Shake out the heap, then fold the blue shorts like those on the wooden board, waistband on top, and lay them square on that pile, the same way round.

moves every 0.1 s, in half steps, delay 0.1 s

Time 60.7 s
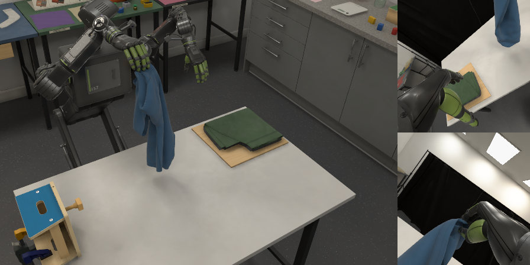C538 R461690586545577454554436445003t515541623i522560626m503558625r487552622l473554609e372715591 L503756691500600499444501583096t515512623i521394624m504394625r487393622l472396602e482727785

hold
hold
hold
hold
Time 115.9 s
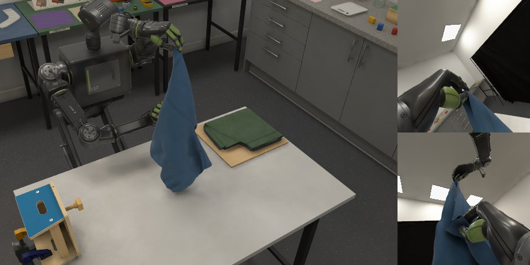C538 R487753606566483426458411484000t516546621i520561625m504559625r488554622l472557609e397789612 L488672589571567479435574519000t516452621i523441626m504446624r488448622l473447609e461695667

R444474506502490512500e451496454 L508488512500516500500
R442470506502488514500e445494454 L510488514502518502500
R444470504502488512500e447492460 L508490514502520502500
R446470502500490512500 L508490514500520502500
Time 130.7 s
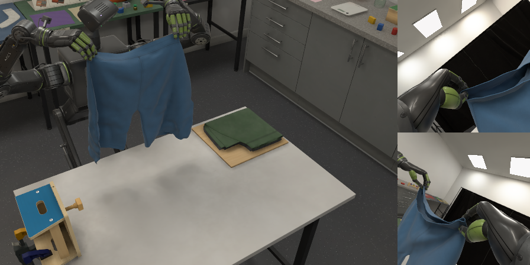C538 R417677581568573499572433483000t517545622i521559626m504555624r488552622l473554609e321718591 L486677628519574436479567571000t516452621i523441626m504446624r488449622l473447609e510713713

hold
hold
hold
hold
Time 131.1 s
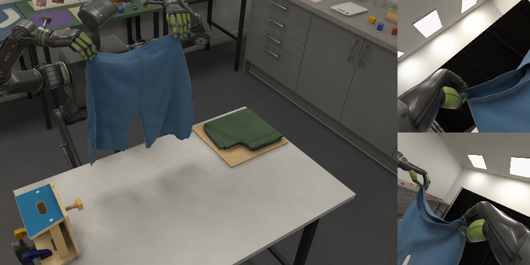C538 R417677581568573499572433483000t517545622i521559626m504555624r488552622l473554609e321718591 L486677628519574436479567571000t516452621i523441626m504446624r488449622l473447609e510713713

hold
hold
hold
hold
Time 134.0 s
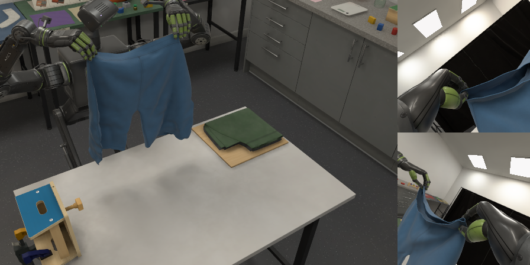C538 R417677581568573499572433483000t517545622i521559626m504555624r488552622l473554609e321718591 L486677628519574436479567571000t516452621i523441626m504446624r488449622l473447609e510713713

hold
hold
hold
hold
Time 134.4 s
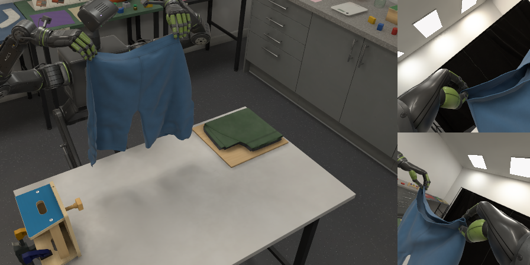C538 R417677581568573499572433483000t517545622i521559626m504555624r488552622l473554609e321718591 L486677628519574436479567571000t516452621i523441626m504446624r488449622l473447609e510713713

hold
hold
hold
hold
hold
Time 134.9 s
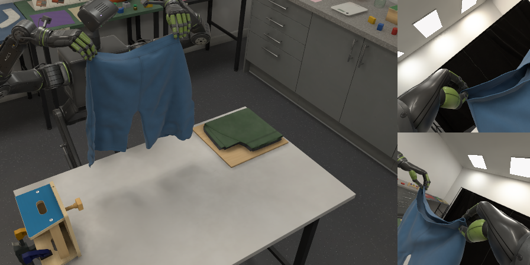C538 R417677581568573499572433483000t517545622i521559626m504555624r488552622l473554609e321718591 L486677628519574436479567571000t516452621i523441626m504446624r488449622l473447609e510713713

hold
hold
hold
hold
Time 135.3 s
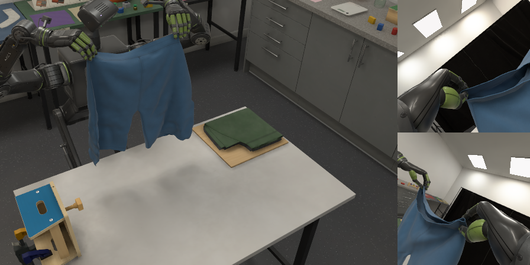C538 R417677581568573499572433483000t517545622i521559626m504555624r488552622l473554609e321718591 L486677628519574436479567571000t516452621i523441626m504446624r488449622l473447609e510713713

hold
hold
R546502431494512494500e530494491 L550504432494500498500
R594508359490524490500e571492480 L600512361490500496500
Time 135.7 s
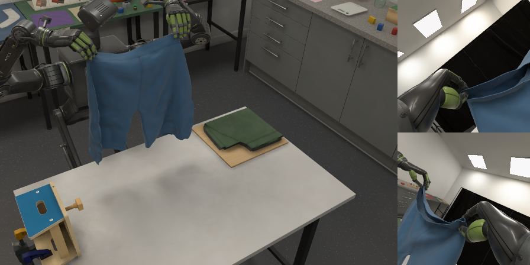C538 R417677581568573499572433483000t517545622i521559626m504555624r488552622l473554609e321718591 L486677628519574436479567571000t516452621i523441626m504446624r488449622l473447609e510713713

R621526324494528490500e599496475 L627530324490500496500
R626540318496530490500e617502478 L628542320488500496500
R613560334494526490500e616518482 L615562336486500496500
R594582363494520492500e606536487 L594584363486500494500
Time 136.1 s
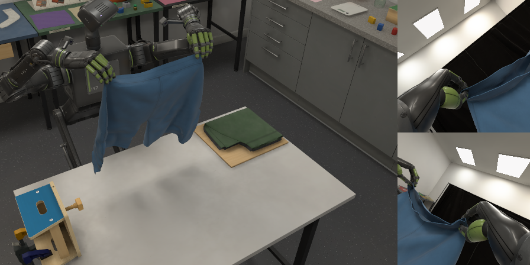C538 R441682546571568482563427473000t517545622i521559626m504555624r488552622l473554609e342717587 L510682593520570431481572567000t516452621i523441626m504446624r488449622l473447609e508720696

R554610420496514496500e541558481 L554614424492498496500
R510638486498508502500e459574475 L510642488500498498500
R481650523500502506500e421574480 L485652524502500500500
R468650549502498508500e412564493 L464654549504502502500
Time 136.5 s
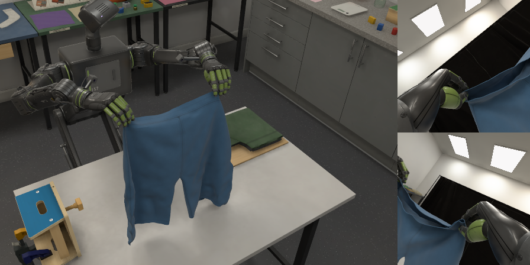C538 R454707526570567473559426469000t517545622i521559626m504555624r488552622l473554609e349728583 L524707574521567428481575564000t516452621i523441626m504446624r488449622l473447609e510734689

R456654571506498512500e402552505 L450658570508502504500
R449656584506496514500e400546515 L443658582510500504500
R443664590507494516500e409552521 L439666588512500504500
R435688602509494518500e411564527 L429688600514502506500
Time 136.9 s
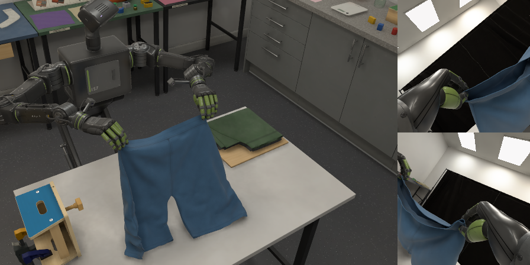C538 R445741540565572476565431468000t517545622i521559626m504555624r488552622l473554609e327740583 L514741588521570431480572567000t516452621i523441626m504446624r488449622l473447609e517754707

R428710614511492520500 L422710615516502505500
R426702616509492520500 L420700617514502504500e479568603
R429672608507492518500 L423672610512502504500e473552591
R435644598507494516500 L429646602510500504500e472542577
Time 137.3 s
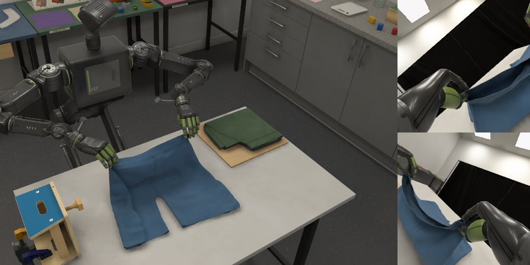C538 R429784564556581484575442468000t517545622i521559626m504555624r488552622l473554609e308756591 L498784611518576438479565573000t516452621i523441626m504446624r488449622l473447609e515771730

R443612586506496514500 L439614590510500504500e476528561
R450580576504494510500 L448580576510500504500e481514547
R460552559502494508500 L460552561e485508536
R467536547502496506500 L469534547e489504528
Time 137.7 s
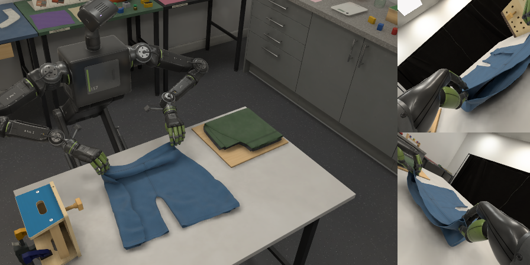C538 R415810583549587489581450469000t517545622i521559626m504555624r488552622l473554609e298763600 L484810631517580443477559577000t516452621i523441626m504446624r488449622l473447609e509778744

R475522537 L475522537
R483512527 L483512527
R492504514 L490504514
hold
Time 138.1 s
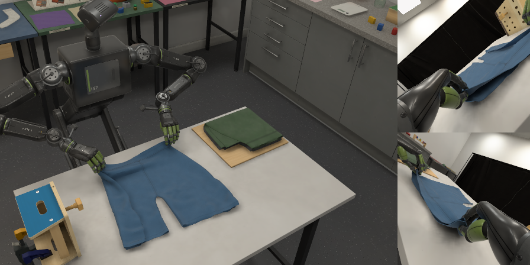C538 R409816592547588491583453470000t517545622i521559626m504555624r488552622l473554609e294763604 L479816639517581444477559578000t516452621i523441626m504446624r488449622l473447609e507778749

hold
hold
L500500500
hold
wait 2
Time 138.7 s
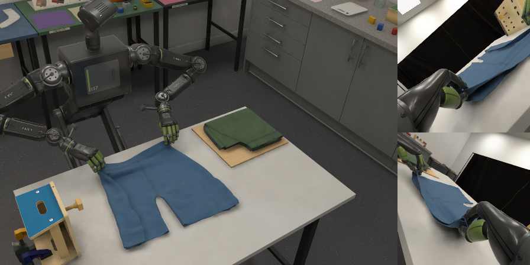C538 R409816592547588491583453470000t517545622i521559626m504555624r488552622l473554609e293763604 L478816640517581444477559578000t516452621i523441626m504446624r488449622l473447609e507778749

R500502498
R502502496
hold
hold
hold
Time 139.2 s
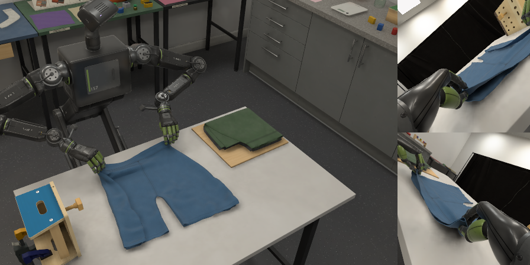C538 R409816592547588491583453470000t517545622i521559626m504555624r488552622l473554609e294764604 L478816640517581444477558578000t516452621i523441626m504446624r488449622l473447609e507778749

R514472486506498502500 L514470488
R527444473510498504500 L527444475
R531430469512498504500 L533434469
R531432471514498504500 L533432471
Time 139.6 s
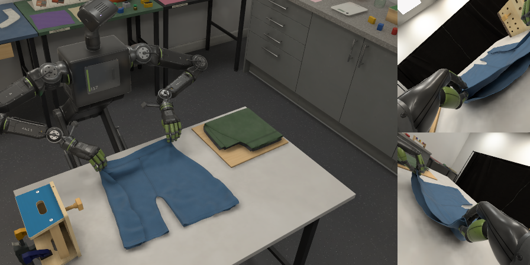C538 R413808588545589496584456468000t517545622i521559626m504555624r488552622l473554609e296761601 L482808636516581444477558578000t516452621i523441626m504446624r488449622l473447609e508776748

R529432471514498502500 L529432473
R527432473512498504500 L527432473
R527432475512498504500 L527432475
R525430477514498504500 L527432477e513468484
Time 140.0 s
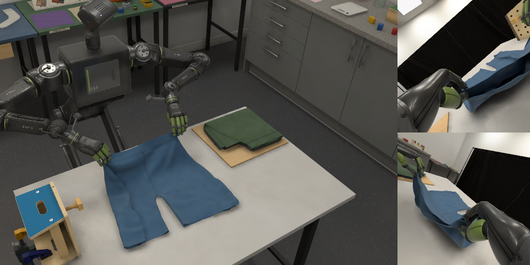C538 R420794582543590505586462466000t517545622i521560626m504555624r488552622l473554609e302755596 L488793630516581444477558578000t516452621i523441626m504446624r488449622l473447609e512770745

R523430479514500504500 L527432479
R521430481512500502500 L523430481
R519430483512498502500 L520430485
R517430483512498504500 L518430487
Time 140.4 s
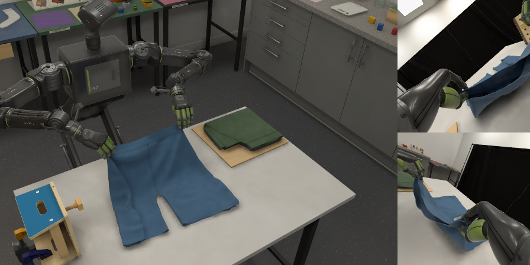C538 R425779577540590515587467463000t517545622i521560626m504555624r488552622l473554609e308751591 L494779625516581444477558578000t516452621i523441626m504446624r488449622l473447609e514764741

R518428487512498504500 L518428487
R516426490512500504500 L518426489498498498500
R516426490510500504500 L518426491
R516424490510500504500e536466487 L518426491498500500500
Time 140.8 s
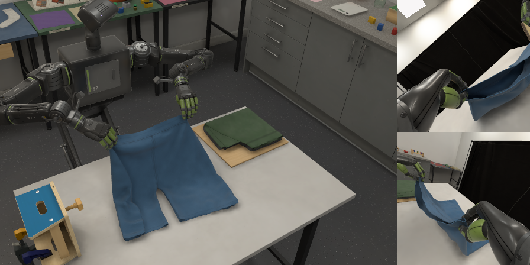C538 R429764575537590524588474461000t517545622i521559626m504555624r488552622l473554609e316747587 L498763623517581444477559578000t516452621i523441626m504446624r488449622l473447609e516759737

R516424490510500504500 L518424491498500500500
R514424492510500504500 L516422491
R514424492510500504500 L514422492498500498500e505470474
R514424492510500504500 L514422494
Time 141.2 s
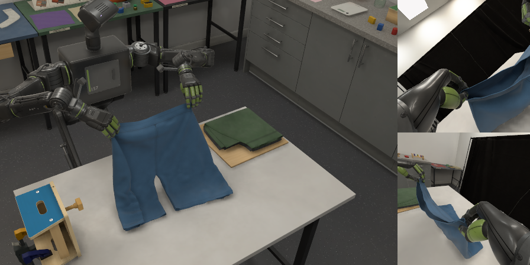C538 R433747572534589531589480459000t517545622i521559626m504555624r488552622l473554609e324740584 L502747620516581443477559577000t516452621i523440626m504446624r488449622l473447609e517755732

R514424492512500504500 L514424496
R512426494512500506500 L514424496498500500500
R510426494510500504500 L512424494
R508426494510500504500 L510426496
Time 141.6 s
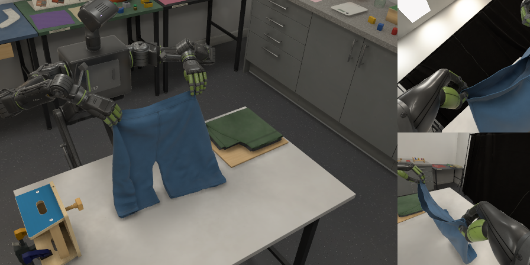C538 R436731571531587539590487458000t517545622i521559626m504555624r488552622l473554609e335732583 L505731619516580442478560577000t516452621i523440626m504446624r488449622l473447609e518749726

R506428496510500504500e546456507 L508428498498498498500
R506432498510500504500e544452511 L506430498
R504436498510500504500 L502434500
R502436500510500504500 L502434502498500500500
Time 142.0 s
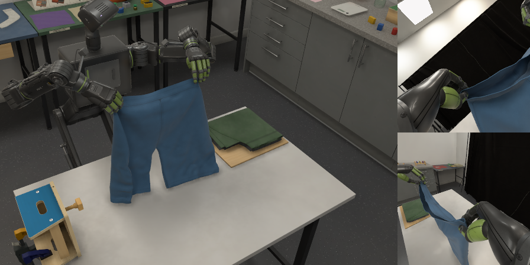C538 R437716570529584546590493457000t517545622i521559626m504555624r488552622l473554609e344723584 L507716618517580442478560576000t516452621i523440626m504446624r488449622l473447609e518742719

R498438502 L500436502
R496438506 L496436504
R492436508 L492434510
R488434512 L490434512e490458484
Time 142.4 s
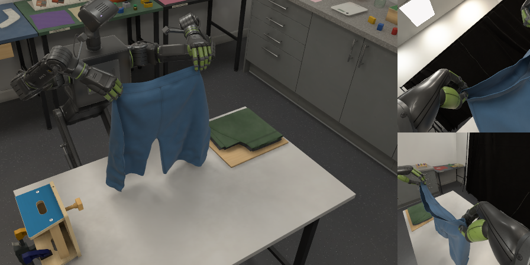C538 R438702570528583549590496457000t517545622i521559626m504555624r488552622l473554609e353714588 L507702619516579442478561576000t516452621i523440626m504446624r488449622l473447609e517735713

R488438514 L488436514498500498500
R489442516 L489440516
R487448518 L487446518
R487454520 L487452518
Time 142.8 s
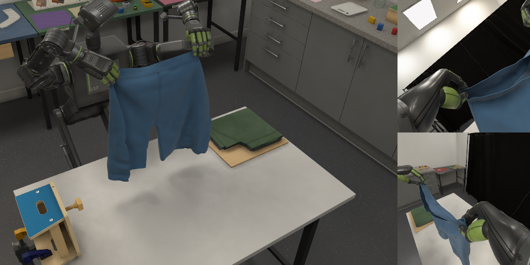C538 R436691573528583549590495457000t517545622i521559626m504555624r488552622l473554609e359705594 L505690621517579441478561576000t516452621i523440626m504446624r488449622l473447609e514727710

R487462518 L487462518500498500500
R485472518 L487470518
R485480518 L487478518
R485488518 L485486518
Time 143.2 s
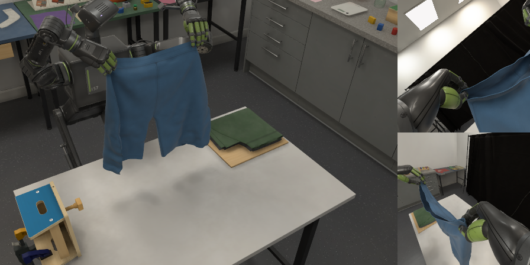C538 R433682577528583548590495456000t517545622i521559626m504555624r488552622l473554609e361700598 L502682626517579441478561576000t516452621i523440626m504446624r488449622l473447609e513721709

R485490518 L485490518
R485490518 L485490518
R485490522e482494501 L485490520
R485492522e478496501 L485492520
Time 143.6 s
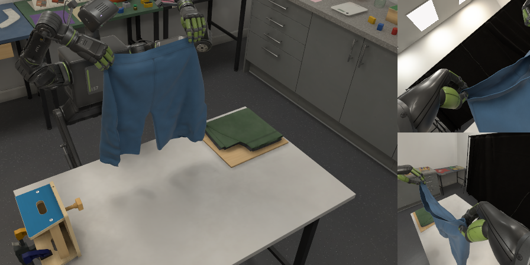C538 R430680581528583549590495457000t517545622i521559626m504555624r488552622l473554609e357700597 L499680629517579441478561576000t516452621i523440626m504446624r488449622l473447609e512720710

R483494523e480500495 L485494522
R485496520e482504493 L487494520
R490498512e488502496 L490496512
R494498504
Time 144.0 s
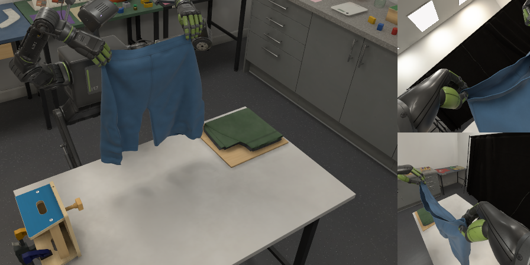C538 R427680585528583548590495457000t517545622i521559626m504555624r488552622l473554609e352700596 L497679633517579441478561576000t516452621i523440626m504446624r488449622l473447609e512719712

L498498502
hold
hold
hold
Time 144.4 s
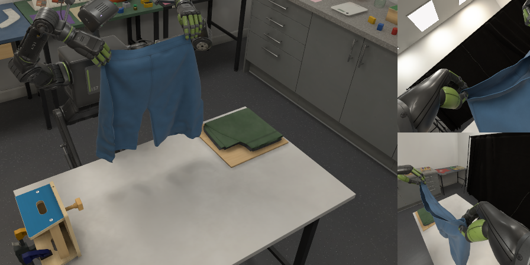C538 R427680585528583549590495456000t517545622i521559626m504555624r488552622l473554609e351700596 L497680633517579441478561576000t516452621i523440626m504446624r488449622l473447609e512719712

R496496504
R494496504
hold
L496496500
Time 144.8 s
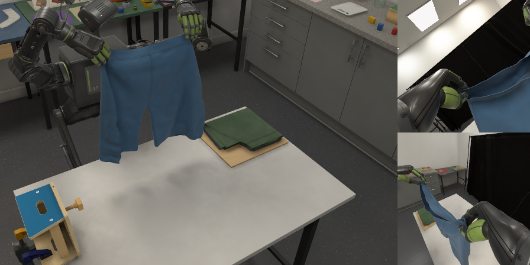C538 R427679585528583549590495456000t517545622i521559626m504555624r488552622l473554609e351700596 L497679633517579441478561576000t516452621i523440626m504446624r488449622l473447609e512719712

hold
hold
hold
hold
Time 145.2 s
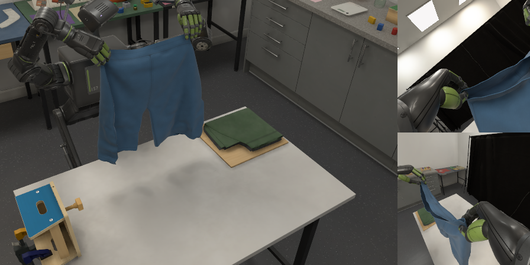C538 R427679585528583549590495456000t517545622i521559626m504555624r488552622l473554609e351700596 L496679633517579441478561576000t516452621i523440626m504446624r488449622l473447609e512719711

hold
hold
hold
hold
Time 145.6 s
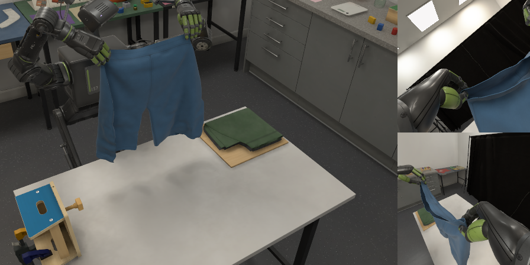C538 R427679585528583549590495457000t517545622i521559626m504555624r488552622l473554609e351700596 L496679633517579441478561576000t516452621i523440626m504446624r488449622l473447609e512719711

hold
hold
hold
hold
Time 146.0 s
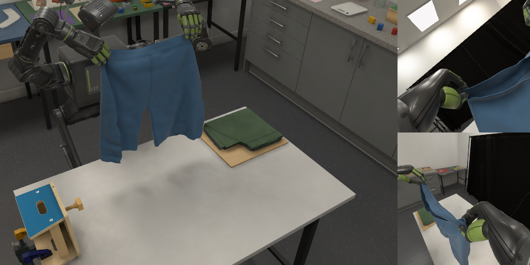C538 R427679585528583549590495457000t517545622i521559626m504555624r488552622l473554609e351700596 L496679633517579441478561576000t516452621i523440626m504446624r488449622l473447609e512719711

hold
hold
hold
hold
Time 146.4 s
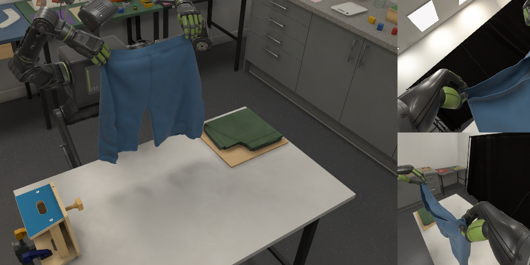C538 R427679585528583549590495457000t517545622i521559626m504555624r488552622l473554609e351700596 L496679633517579441478561576000t516452621i523440626m504446624r488449622l473447609e512719711

hold
hold
hold
hold
